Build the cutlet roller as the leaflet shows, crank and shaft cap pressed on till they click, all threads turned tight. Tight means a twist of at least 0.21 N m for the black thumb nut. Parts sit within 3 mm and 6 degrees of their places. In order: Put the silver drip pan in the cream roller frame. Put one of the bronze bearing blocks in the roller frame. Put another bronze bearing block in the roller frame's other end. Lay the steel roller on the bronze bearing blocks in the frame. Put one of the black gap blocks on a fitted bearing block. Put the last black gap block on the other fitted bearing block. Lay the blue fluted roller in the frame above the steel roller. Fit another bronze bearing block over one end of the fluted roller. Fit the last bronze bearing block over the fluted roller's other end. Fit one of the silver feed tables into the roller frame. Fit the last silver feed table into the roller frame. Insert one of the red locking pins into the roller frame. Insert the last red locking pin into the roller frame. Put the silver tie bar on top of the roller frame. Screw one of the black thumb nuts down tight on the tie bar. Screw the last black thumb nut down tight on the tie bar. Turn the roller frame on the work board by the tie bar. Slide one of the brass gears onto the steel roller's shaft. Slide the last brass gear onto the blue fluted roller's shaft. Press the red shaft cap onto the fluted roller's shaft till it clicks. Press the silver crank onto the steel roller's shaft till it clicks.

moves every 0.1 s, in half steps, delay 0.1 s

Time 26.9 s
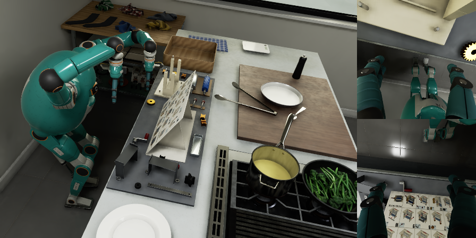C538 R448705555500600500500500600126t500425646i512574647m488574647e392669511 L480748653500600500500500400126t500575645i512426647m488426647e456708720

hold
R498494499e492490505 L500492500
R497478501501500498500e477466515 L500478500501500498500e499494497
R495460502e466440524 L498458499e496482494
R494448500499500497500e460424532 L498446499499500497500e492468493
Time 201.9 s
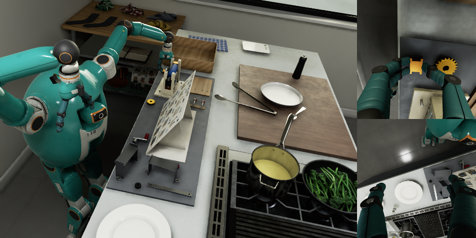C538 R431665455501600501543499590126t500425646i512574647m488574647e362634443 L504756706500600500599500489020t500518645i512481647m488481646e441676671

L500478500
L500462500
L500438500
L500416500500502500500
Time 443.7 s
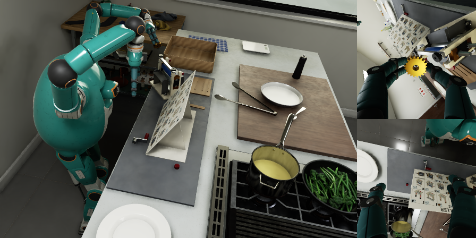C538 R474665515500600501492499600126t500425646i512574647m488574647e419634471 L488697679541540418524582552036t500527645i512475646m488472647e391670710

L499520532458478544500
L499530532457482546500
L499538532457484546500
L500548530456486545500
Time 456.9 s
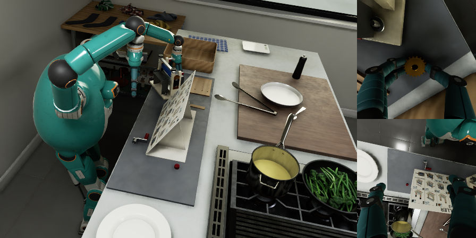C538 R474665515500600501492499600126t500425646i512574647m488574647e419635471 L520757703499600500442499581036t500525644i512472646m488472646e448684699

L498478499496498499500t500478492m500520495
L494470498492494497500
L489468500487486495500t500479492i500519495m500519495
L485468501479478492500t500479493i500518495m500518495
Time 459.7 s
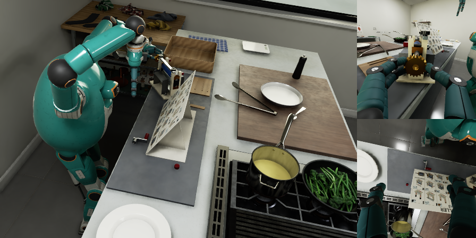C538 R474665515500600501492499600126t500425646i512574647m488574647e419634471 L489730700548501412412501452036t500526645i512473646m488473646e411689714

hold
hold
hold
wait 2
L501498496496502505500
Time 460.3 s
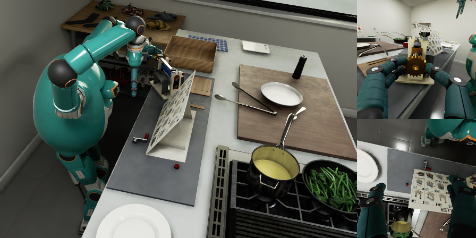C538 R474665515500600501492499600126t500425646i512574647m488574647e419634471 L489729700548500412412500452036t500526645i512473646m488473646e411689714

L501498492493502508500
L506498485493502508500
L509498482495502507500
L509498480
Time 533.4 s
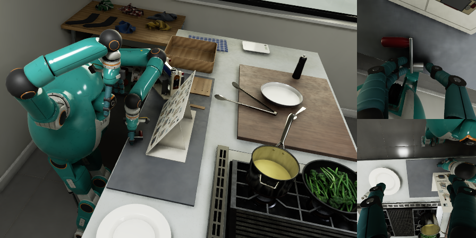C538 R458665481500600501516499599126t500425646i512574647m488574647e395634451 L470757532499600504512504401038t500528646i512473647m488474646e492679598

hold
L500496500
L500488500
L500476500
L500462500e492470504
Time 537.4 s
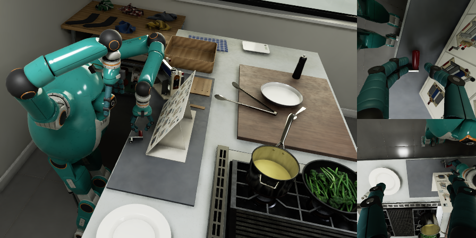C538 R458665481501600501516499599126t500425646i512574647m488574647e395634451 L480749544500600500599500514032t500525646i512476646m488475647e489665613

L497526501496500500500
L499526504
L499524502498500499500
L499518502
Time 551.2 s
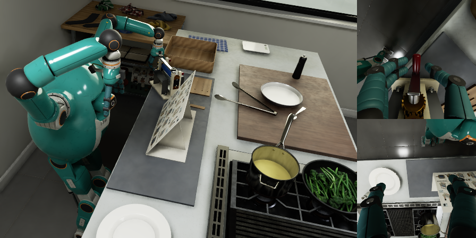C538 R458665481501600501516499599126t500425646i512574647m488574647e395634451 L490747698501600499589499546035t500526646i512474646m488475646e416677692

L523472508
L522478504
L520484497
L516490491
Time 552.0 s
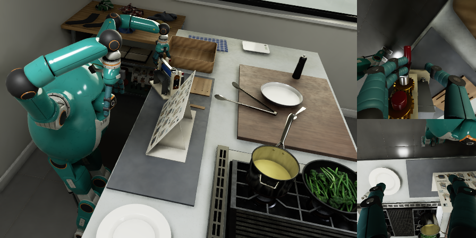C538 R458665481501600501516499599126t500425646i512574647m488574647e395634451 L497740697501600500589499546035t500526646i512474646m488475646e423675691

L513500477m500499501
L513500475
L515498476
Lm500497501
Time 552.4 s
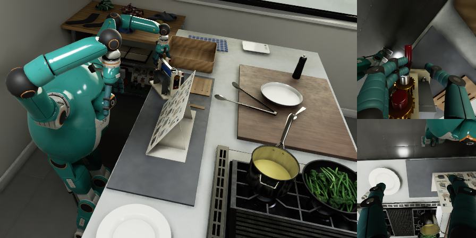C538 R458665482501600501516499599126t500425646i512574647m488574647e395634451 L497740696500600500589500546034t500526646i512474646m488476646e423675691

L510500484
L505500493m500497501
L499500504m500497502
L490504509m500497502
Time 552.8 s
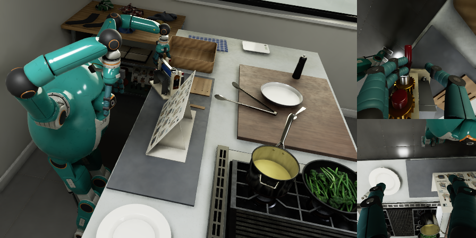C538 R458665481500600501516499599126t500425646i512574647m488574647e395634451 L497740696500600500589500545034t500526646i512474646m488476646e423675691

L482514508m500497501
L477520504m500499500
L475524497m500501499
L479526494
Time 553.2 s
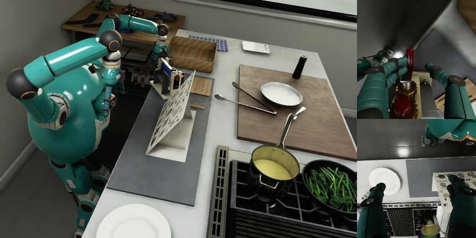C538 R458665481501600501516499599126t500425646i512574647m488574647e395634451 L494742697501600500589499546036t500526646i512474646m488473648e420676692

L483528494
L491528495
L495526496e499508502
L499524497
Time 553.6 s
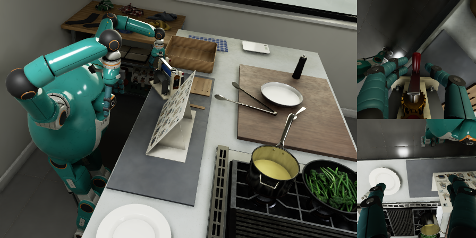C538 R458665481501600501516499599126t500425646i512574647m488574647e395634451 L490748696501600500589499546035t500526646i512474646m488474647e417676692

L501518496
L501512498
hold
hold
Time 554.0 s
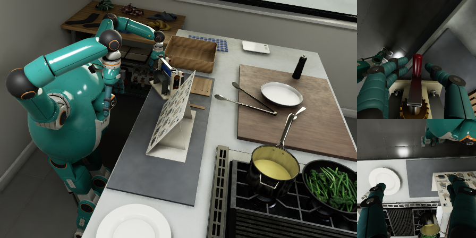C538 R458665481501600501516499599126t500425646i512574647m488574647e395634451 L490752696501600500589499546035t500526646i512474646m488474647e418677692

hold
L502500501501500496500t500491500i500508500m500509500
L504500501505500493500t500488500i500512500m500512500
Lt500495500i500505500m500505500
L500500500501500496500t500493498i500505499m500506498
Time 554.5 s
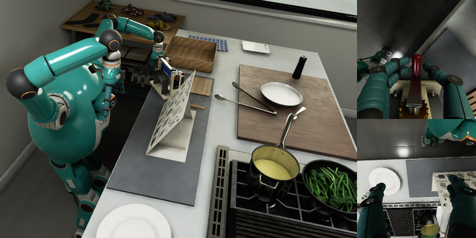C538 R458665481501600501516499599126t500425646i512574647m488574647e395634451 L491752696504600501589496546022t500520646i512480647m488480647e417677692

Lt500487494i500510496m500510496
L499500504t500479489i500516493m500517493
L497500508t500479490i500517493m500517493
L497500509m500517493
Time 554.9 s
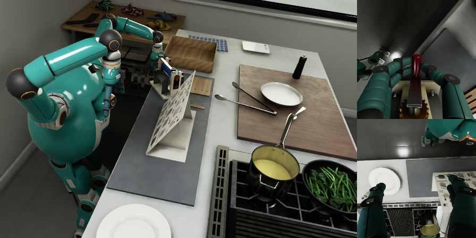C538 R458665481500600501516499599126t500425646i512574647m488574647e395635451 L491752696505600502589494546015t500515644i512484646m488484646e416677692

L495500509
L495500509
hold
L495500507
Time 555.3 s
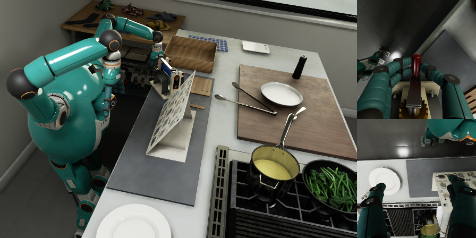C538 R458665481500600501516499599126t500425646i512574647m488574647e395634451 L491752697506600502589494546014t500515644i512484646m488484646e415677692

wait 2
L496500505
L497500503
L500500500
L501500496
L502500494
L503500492
hold
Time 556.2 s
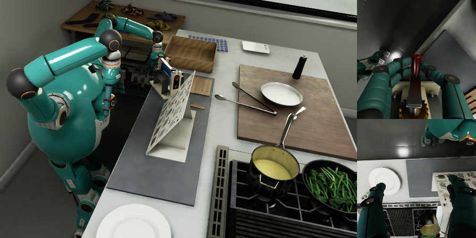C538 R458665481501600501516499599126t500425646i512574647m488574647e395634451 L491753697505600502588494546014t500515644i512484646m488484646e415677692

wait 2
Lt500485493i500513495m500513495
Lt500495498i500504499m500505499
Lt500501500i500499500m500499500
Lt500502500i500498500m500498500
Lt500503500i500497500m500497500
Lt500504500i500496500m500496500
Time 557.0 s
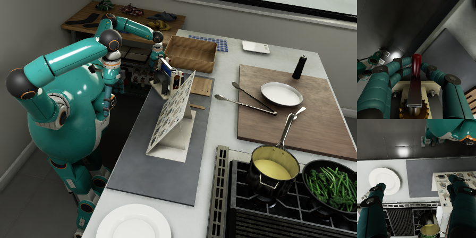C538 R458665481501600501516499599126t500425646i512574647m488574647e395634451 L491752696505600502589494546018t500517645i512482646m488482646e416677692

Lt500508500i500493500m500493500
Li500495500
Lt500505501
hold
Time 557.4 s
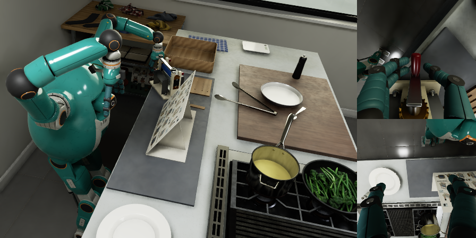C538 R458665481500600501516499599126t500425646i512574647m488574647e395634451 L491753696505600502589494546031t500524645i512476646m488476646e416677692

L500498500i500499501
L499492502
L499482502
L499466504
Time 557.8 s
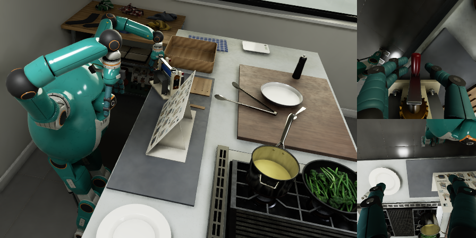C538 R458665481500600501516499599126t500425646i512574647m488574647e395634451 L491751696505600502589494546035t500526645i512475647m488475646e416677692

L496450505
L495442507
L495442509
L498454506
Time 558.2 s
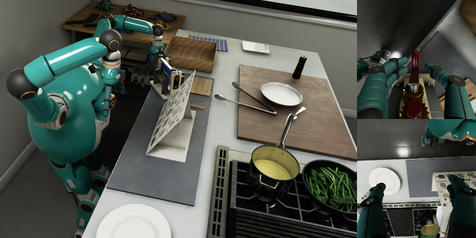C538 R458665481501600501516499599126t500425646i512574647m488574647e395634451 L490740697506600502589494546035t500526645i512475647m488475646e413677692

L499470504e497506501
L499486502
hold
L500500500
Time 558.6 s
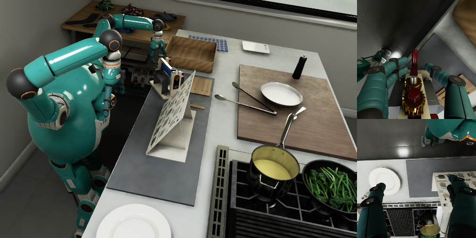C538 R458665481500600501516499599126t500425646i512574647m488574647e395635451 L490735698505600502589494546035t500526645i512475647m488475646e413677692

hold
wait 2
L495488496t500509500i500492500m500492500
L491474490t500517500i500484500m500483500
L484452481t500516500i500484500m500484500
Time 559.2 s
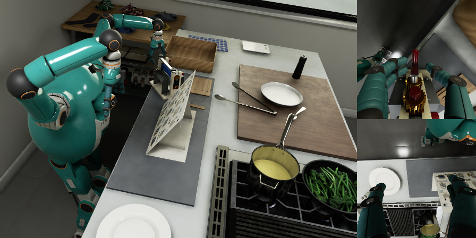C538 R458665481500600501516499599126t500425646i512574647m488574647e395635451 L489733697505600502589495546042t500530646i512471647m488471646e412677692

L476434474
L471416468
L467404462t500502500e491504501
L466400460e498498499
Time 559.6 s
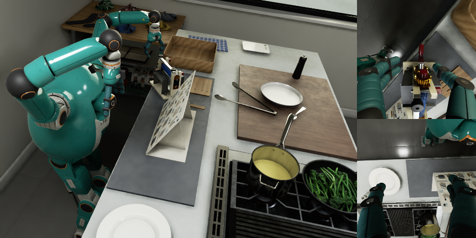C538 R458665481500600501516499599126t500425646i512574647m488574647e395635451 L483718691506600502589494546068t500543646i512458647m488458646e409677692

L467402462e500482496
L470414466e502474494
L475426469e502474494
L482448479e498476493
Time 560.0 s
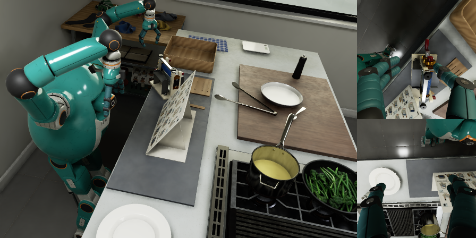C538 R458665481501600501516499599126t500425646i512574647m488574647e395634451 L476697683506600502589494546069t500544646i512458647m488458646e408675691

L490470486e498478493
L494484493e496484494
Le495490496
hold
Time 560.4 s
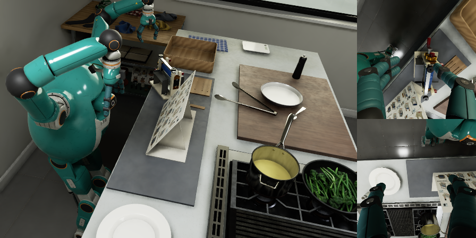C538 R458665481500600501516499599126t500425646i512574647m488574647e394634451 L474691681505600502589494546069t500544646i512458647m488458646e408670690

hold
hold
hold
hold
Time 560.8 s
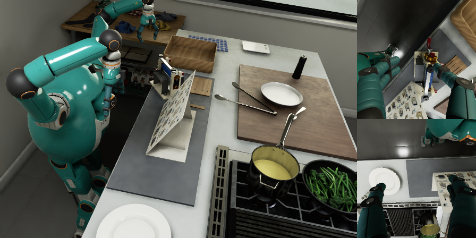C538 R458665481501600501516499599126t500425646i512574647m488574647e394634451 L474691681505600502589494546069t500544646i512458647m488458646e407670690

hold
hold
hold
hold
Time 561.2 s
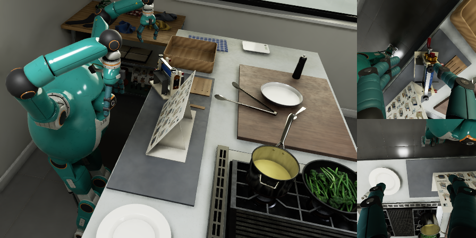C538 R458665481501600501516499599126t500425646i512574647m488574647e394634451 L474691681505600502589494546069t500544646i512458647m488458646e407670690

done
